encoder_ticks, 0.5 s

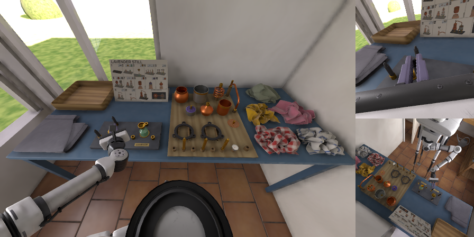R joints -111 102 120 138 21 -57 62, 621 338 134, 85 49 -18, 50 -86 0, 9. Torso joints 578. Base. Camera 249 2 609, 68 2 -74, 3 -100 0
785,3211,3413,3620,2287,1401,2757,9,578,0,0,2048

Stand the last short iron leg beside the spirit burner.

791,3199,3432,3610,2307,1397,2750,0,577,0,0,2048
